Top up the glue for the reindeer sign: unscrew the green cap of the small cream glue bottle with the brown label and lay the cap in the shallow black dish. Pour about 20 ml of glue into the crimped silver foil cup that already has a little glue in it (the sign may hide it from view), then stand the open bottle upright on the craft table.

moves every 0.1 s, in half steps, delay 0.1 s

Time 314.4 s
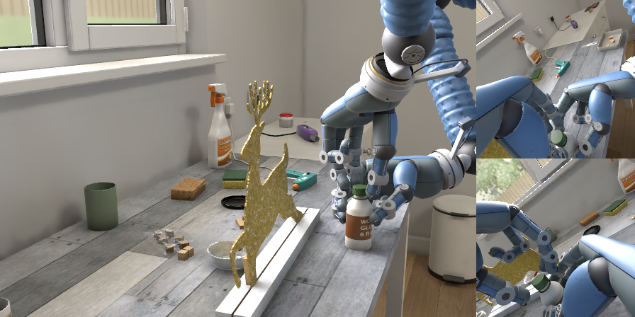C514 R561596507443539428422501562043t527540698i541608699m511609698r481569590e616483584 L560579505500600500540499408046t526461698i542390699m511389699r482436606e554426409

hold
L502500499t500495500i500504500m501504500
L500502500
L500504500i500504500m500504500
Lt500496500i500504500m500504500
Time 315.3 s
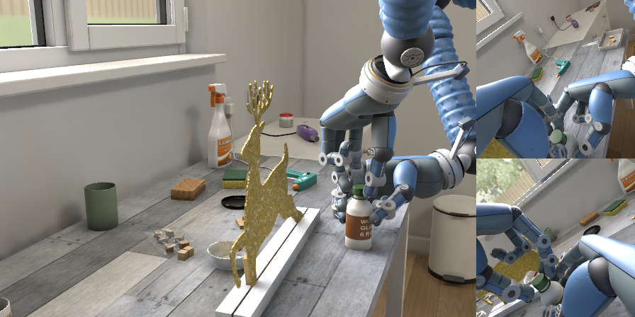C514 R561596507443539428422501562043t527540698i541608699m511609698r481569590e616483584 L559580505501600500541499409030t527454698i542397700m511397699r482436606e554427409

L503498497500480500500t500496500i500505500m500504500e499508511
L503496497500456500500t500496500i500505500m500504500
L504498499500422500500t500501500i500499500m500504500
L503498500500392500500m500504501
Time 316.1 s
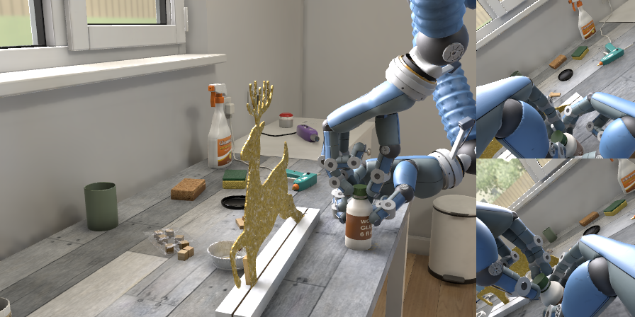C514 R561596507443539428422501562043t527540698i541609699m511609698r481569590e616483584 L559580505502600501590499456021t525451698i542403700m511404699r482435605e559428425

L503496500496362501500i498511497m500507497r500500495
L501496502496362501500r500499495
L501496502496362501500r500499496
L501496502496362501500r500499496
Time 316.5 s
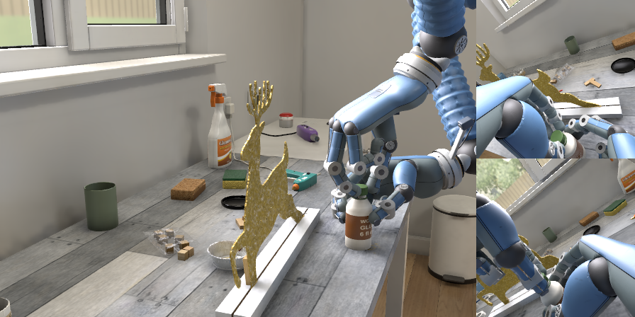C514 R561596507443538427422501562043t527540698i541609699m511609698r481569590e616483584 L560580506501600501596498529018t524449698i542404700m511406698r482435598e566434443

L500496500497362500500t506476493i498511496r500499496
L498496501497362500500
L497496500500362500500r500499496
L497496500500364500500
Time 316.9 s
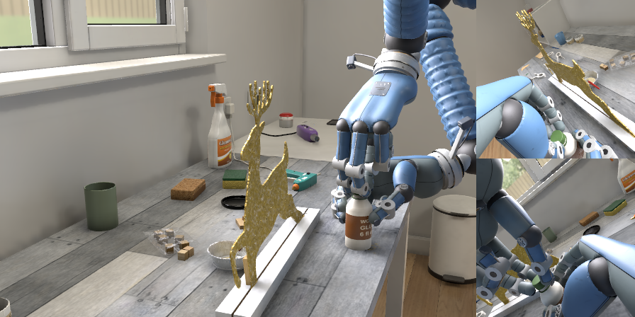C514 R561596507443539428422501562043t527540698i541609699m511609698r481569590e616483584 L560580506501600500558499581018t524449698i542404699m511406698r481433594e567446452

L496496498500382500500r500498498
L496496498500406500500
L496492498500440500500
L496488498
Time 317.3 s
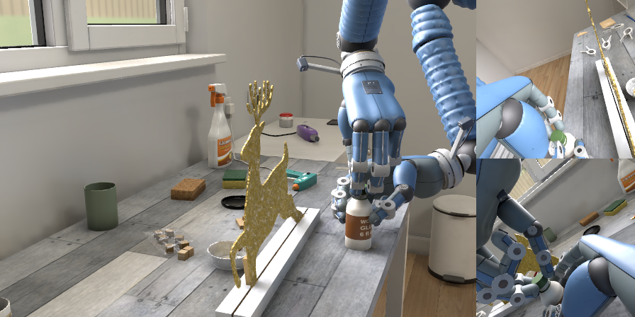C514 R561596507443539428422501562043t527540698i541608699m511609698r481569590e616483584 L560580506501600500486501599018t524448698i543403700m511405698r481431590e563456452

L497486497
Lt506478493i497513496
hold
L497496497
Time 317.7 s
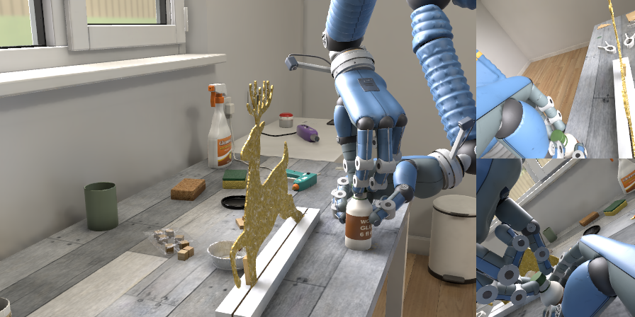C514 R561596507443539428422501562043t527540698i541608699m511609698r481569590e616483584 L560578506501600500472501596018t525448698i543403700m511405698r481431590e562457451

hold
hold
L497470497
L494448502500504500500
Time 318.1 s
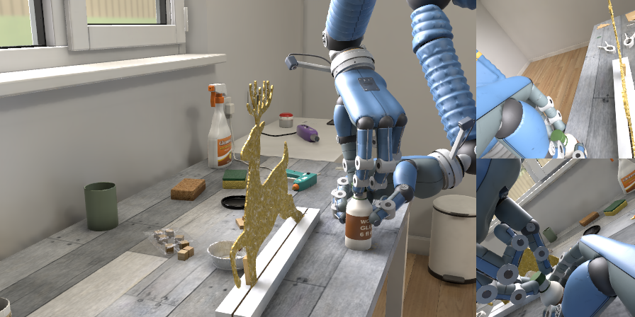C514 R561596507443539428422501562043t527540698i541608699m511609698r481569590e616483584 L560578506501600500473500596018t526448697i542402700m511405698r481431590e562457451

L485440517500518500500
L477452539500536500500t504481495m500505499
L468476559500552503500t504479494
L462494571498564504500t504478493i497515495m500506498
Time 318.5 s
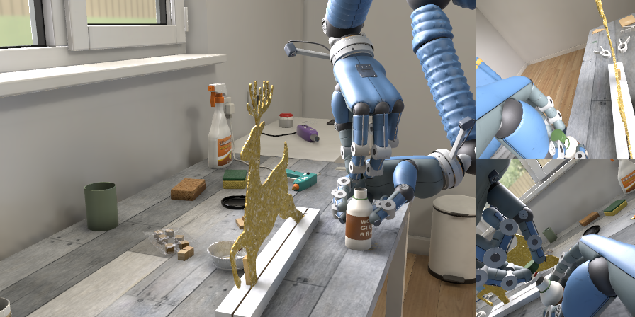C514 R561596507443539428422501562043t527540698i541608699m511609698r481569590e616483584 L558571508501600500479500598018t526448697i542402700m511405698r481431590e563453451

L459508577499572506500
L456518576501576504500
L453526576501578504500
L451532576501578504500
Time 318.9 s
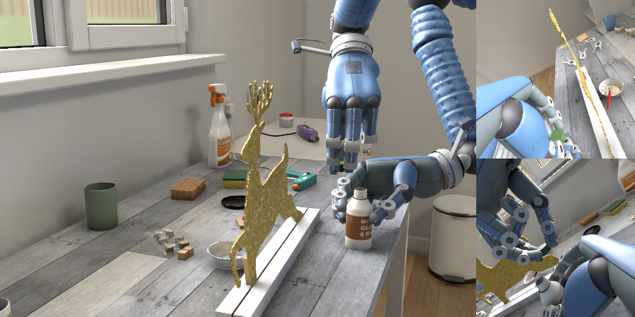C514 R561596507443538427422501562043t527540698i541608699m511609698r481569590e616483584 L551571519501600498515501599018t526448697i542402700m511405699r481431590e570457460

L449534574502578506500e516540526
L445536572504578505500e496548511
L443536569504578505500e480554498
L439536567504578502500e472552487
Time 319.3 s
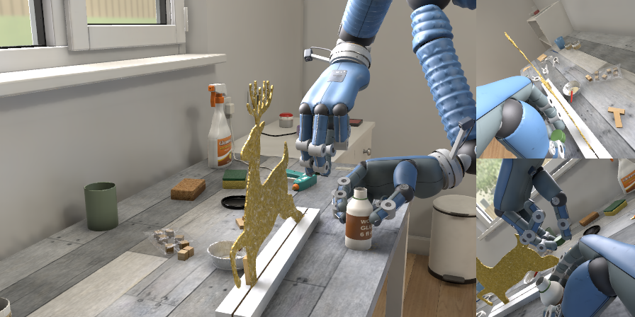C514 R561596507443539428422501562043t527540698i541608699m511609698r481569590e616483584 L543577531500600498553502585018t526448697i542402700m511405699r481431590e573462464

L436534564504578502500e465550479
L436532564506578501500
L434530561506578501500
L432528560506578501500
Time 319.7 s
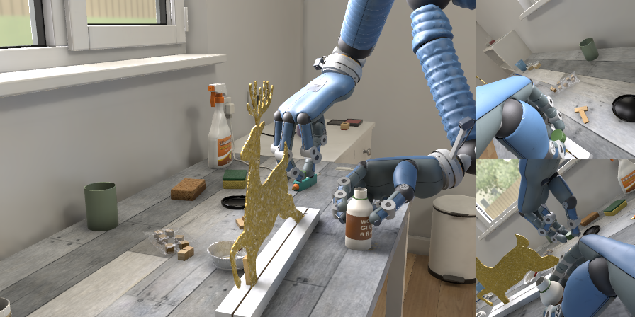C514 R561596507443539428422501562043t527540698i541608699m511609698r481569590e616483584 L534582540500600497580502560018t526448697i542402700m511405699r481431590e569468462

L432528560506578501500
L434528558506576501500
L435526560506576501500
L435524560504576502500
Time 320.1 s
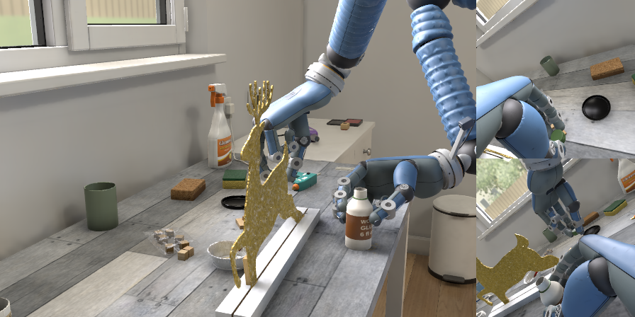C514 R561596507443539428422501562043t527540698i541608699m511609698r481569590e616483584 L522587550501600498598500518018t526448697i542402700m511405699r481431590e564470458

L436524561506578501500
L436524561506578501500
L440522559507574502500
L443520556507570502500
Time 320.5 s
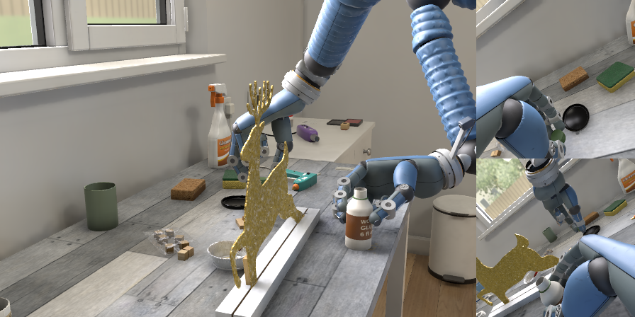C514 R561596507443539428422501562043t527540698i541608699m511609698r481569590e616483584 L512592560502600497597498477018t526448697i542402700m511405699r481431590e560475454

L449518551508564504500
L455516546508556504500
L462512539508546504500
L468510531508536504500
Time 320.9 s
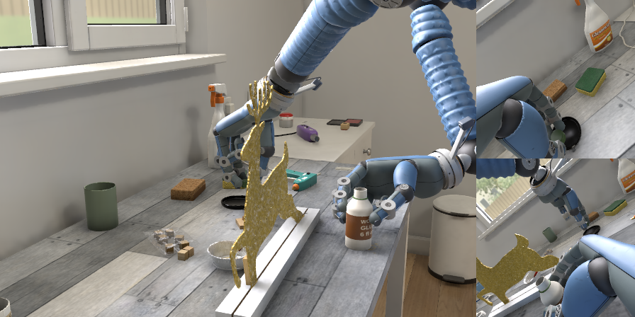C514 R561596507443539428422501562043t527540698i541608699m511609698r481569590e616483584 L504595568502600497583497444018t526448697i542402700m511405699r481431590e558485452

L479506519507524502500
hold
hold
Lt503479493i497516494m500505498
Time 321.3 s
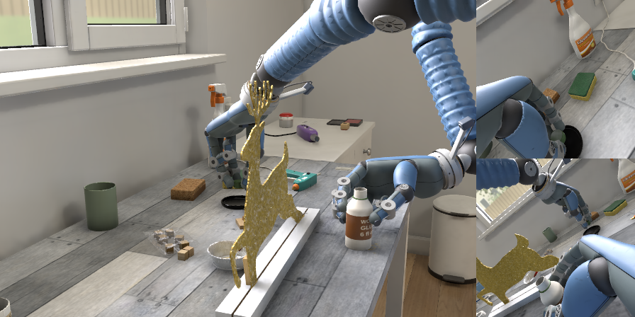C514 R561596507443539428422501562043t527540698i541608699m511609698r481569590e616483584 L499597573501600499573498431018t526448697i542402700m511405699r481431590e559492452

L502496496
hold
L502500496501500502500
L503516495
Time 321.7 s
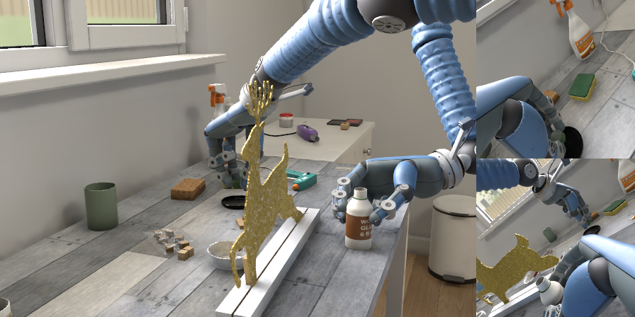C514 R561596507443539428422501562043t527540698i541608699m511609698r481569590e616483584 L499597573501600500572500431018t525448697i542403699m511405699r481431590e558492452

L505536493
L505548493501500502500
L503548495
L503534495
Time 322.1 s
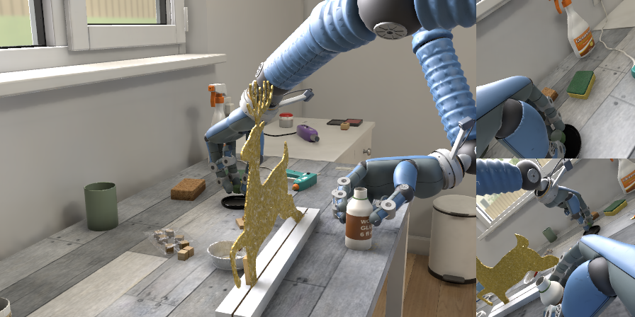C514 R561596507443539428422501562043t527540698i541608699m511609698r481569590e616483584 L499601573500600500572500431018t525448697i542403699m511405699r481431590e559495452

L505520496
hold
hold
L503498495
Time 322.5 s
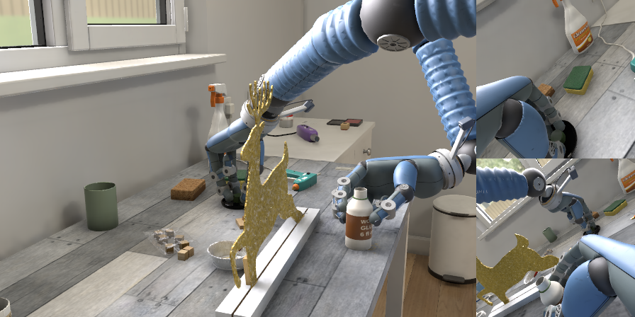C514 R561596507443539428422501562043t527540698i541608699m511609698r481569590e616483584 L499606573500600500572500431018t525448697i542403699m511405699r481431590e560499453

hold
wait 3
L504494492
L505494491
hold
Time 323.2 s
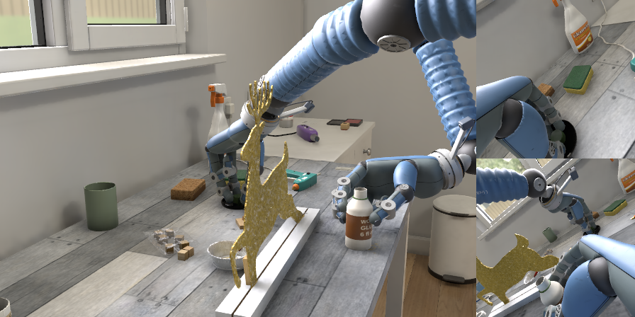C514 R561596507443539428422501562043t527540698i541608699m511609698r481569590e616483584 L499607573500600500572501431018t525448697i542403699m511405699r481431590e561499453

hold
Lt505478494i497516495
hold
hold
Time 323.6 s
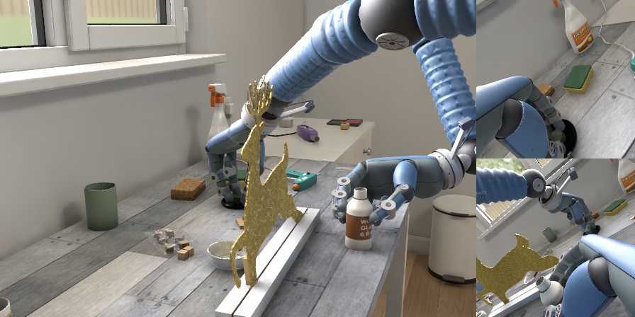C514 R561596507443539428422501562043t527540698i541608699m511609698r481569590e616483584 L499607572500600501572501431018t525448697i542403700m511405699r481431590e560498452

hold
Le515510519
Le519500523
hold
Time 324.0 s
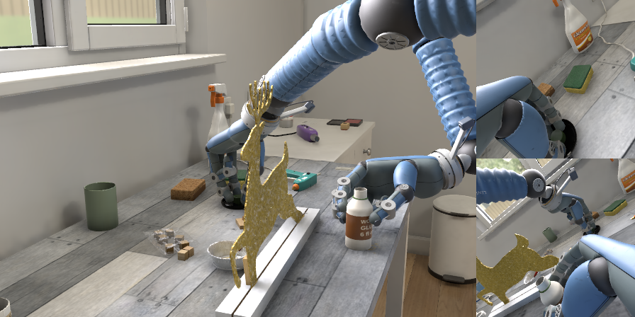C514 R561596507443539428422501562043t527540698i541608699m511609698r481569590e616483584 L499607572500600501572501431018t525448697i542403700m511405699r481431590e560498453

Le520498525
Le520500525
L503496495t502489497i498509497m500502499
L503500495t499500500i500501500m500501500
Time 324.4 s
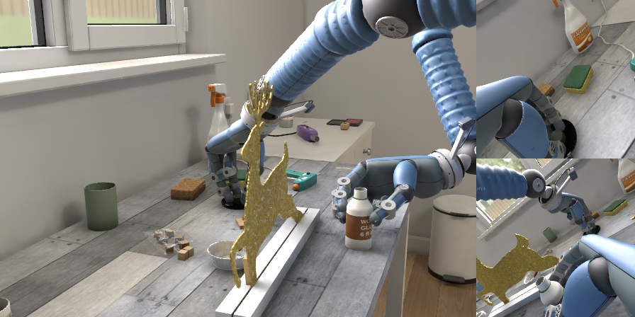C514 R561596507443539428422501562043t527540698i541608699m511609698r481569590e616483584 L499607572500600501572500431018t525448697i542403700m511405699r481431590e561494455

Lt500502500i500499500m500499500
L503498495t500502500i500497500m500497500
L505486493t500503500i500496500m500496500
L505464496t501506500i499494500m500492500r500502504
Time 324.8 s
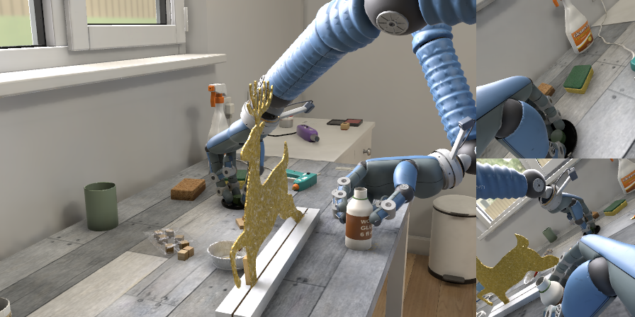C514 R561596507443539428422501562043t527540698i541608699m511609698r481569590e616483584 L499607572500600501572501431023t525450697i543400700m511403699r481431590e562493456

L499436496501500502500t501507500m500492500r500503509
L489410496503500503500t501503500m500495500r500504510
L463396496508500507500i500500499m500499500r500501509
L433392497514502512500r500501507
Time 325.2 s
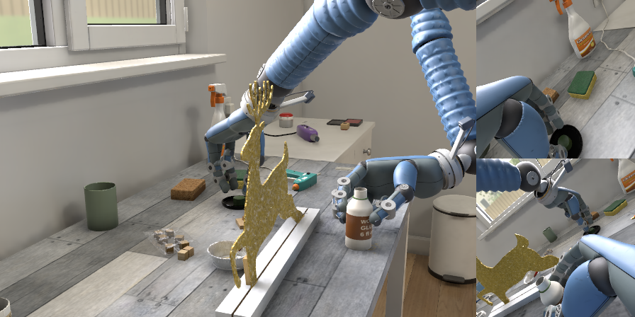C514 R561596507443538427422501562043t527540698i541608699m511609698r481569590e616483584 L498598572498600501572502431035t526456698i542395700m511395699r482435600e561487455

R503496497 L404392495521504516500r500500505
R503476497 L383392492526506520500
R496454508504496499500e504440502 L375388485530508522500i500500501
R484434528510490502500 L376384479533510522500
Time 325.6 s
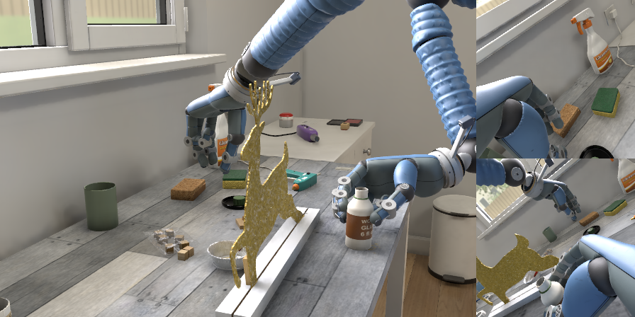C514 R561595507443539428422501562043t524540698i541608699m511610699r481569590e616483584 L483582573490599511570515430034t526456698i542395699m511395699r482435606e557479450

R466422553515480506500 L381380467534514524500
R449418577522470508500 L386378453536520525500e454490430
R443426582525468508500 L405392446533522525500e460482435
R448442570522472508500t505539489i498479494m499481493 L432416447526520520500e474482452
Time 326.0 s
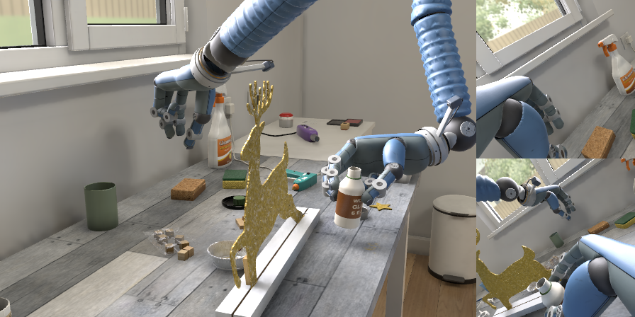C514 R556584515450543425416495554043t523540697i541607699m511610699r481569590e619467585 L463564569479593529561535429034t526456698i542395700m511395699r482435606e550474440

R460458553518480506500 L458440451520516515500e492474478
R469468538514484504500 L478460454513512510500e494482487
R472472533512488506500 L484466454509512508500e496488485
R471472528511488504500t506540488 L488468453508512509500e491494479
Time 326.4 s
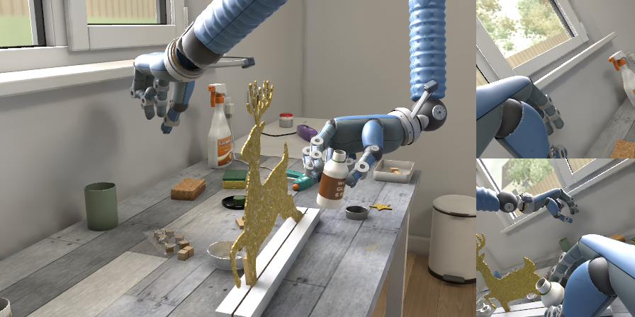C514 R550579524458548423410487541043t523539698i542607699m511609699r481569590e623454585 L453554564475588541550548428034t526456698i542395700m511395699r482435606e547469433

R467474529512488506500 L489470448508514509500e490496478
R441468535518478509500 L479468417509522511500e484492464
R408464546524466514500 L475466379506534513500e480486447
R376470538529456517500 L475480341499540511500e477484436
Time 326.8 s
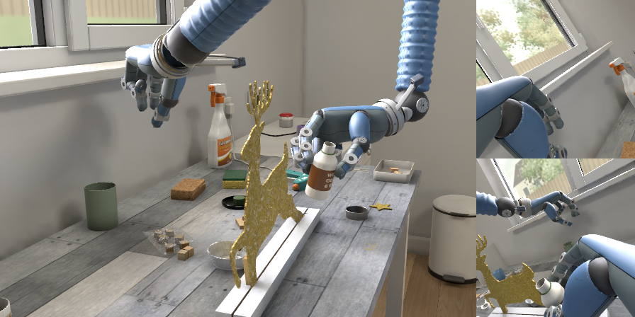C514 R545576528462551423407483534043t524539698i542607699m511609698r481569590e624449584 L450550558473585546543553427034t526456698i542395700m511395699r482435606e545467426

R357480523533450519500 L484502320492542506500e480488439
R351496494535450521500t507541488 L493526316484538503500e484494451
R352510470533454522500 L497540318478534498500
R361522442532458523500 L499548324473528496500
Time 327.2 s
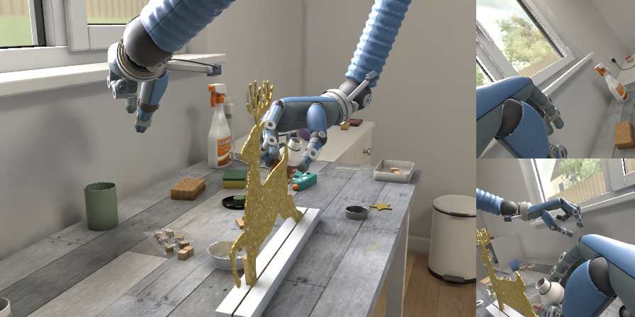C514 R523573532481561424405470500043t524539698i542607699m511609698r481569590e617451576 L447548532478584550521554418034t526456698i542395700m511395699r482435606e541461412

R372530421529460523500 L499554326471522493500
R387536401529462523500 L500556328468518492500
R397538391527464524500 L499556329467514491500
R408540382526468523500 L499556329467512491500
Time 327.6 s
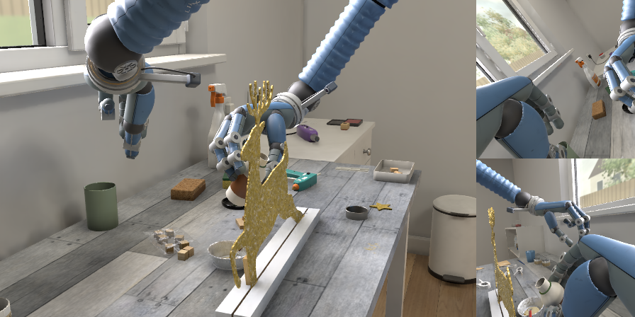C514 R504579521492571430412462471043t525539698i542607699m511609698r481569590e605465562 L447557505485590541511542410034t526456698i542395700m511395699r482435606e540458403

R415542381524470524500 L498556332466508489500e493528495
R427538387522472521500 L498554332466506489500e493530498
R439536395519476521500 L498550332464502490500
R453528410514480517500 L498546338464500490500
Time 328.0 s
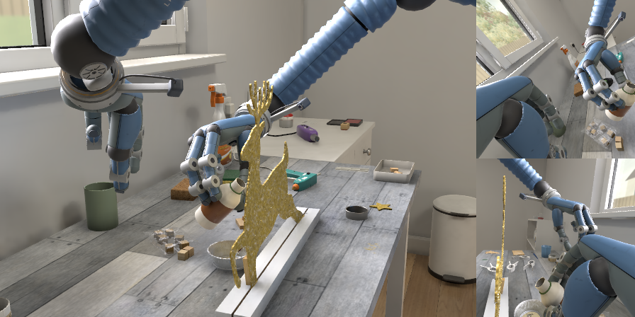C514 R492585505497578438422459452043t525539698i542607699m511609698r481569590e597482547 L447565482491595529508529405034t526456698i542395700m511395699r482435606e539456398

R464522424511484514500 L500540344464500490500
R480514447 L501536358467498491500
R493506469503496507500 L501530371470498491500
Rt507541488 L500524392474498493500
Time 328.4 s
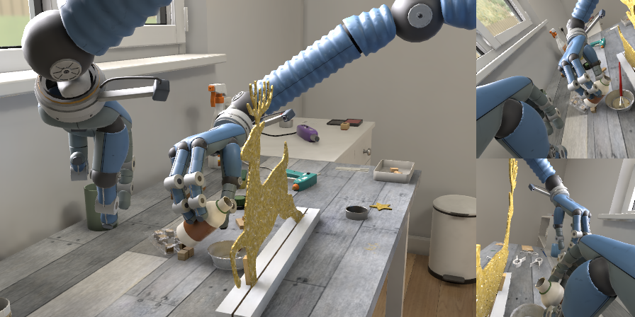C514 R484591493499583444432459440043t525539698i542607699m511609698r481569590e596498538 L448573455496599511509511401034t526456698i542395700m511395699r482435606e539455394

L501518412479498493500
L502512439485498497500
hold
hold
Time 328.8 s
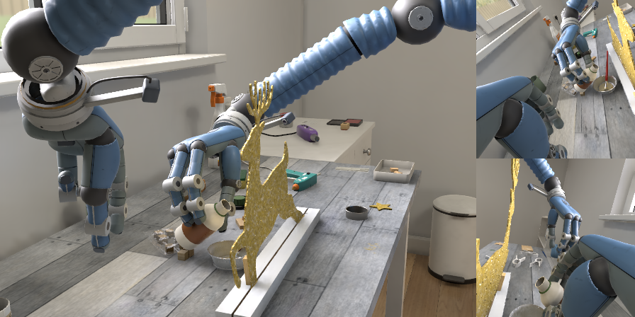C514 R484591492498583444432457440043t527538698i542607699m511608698r481569590e596499537 L448577441500600502511502401034t526456698i542395700m511395699r482435606e538456392

hold
L504494499497500500500
hold
hold
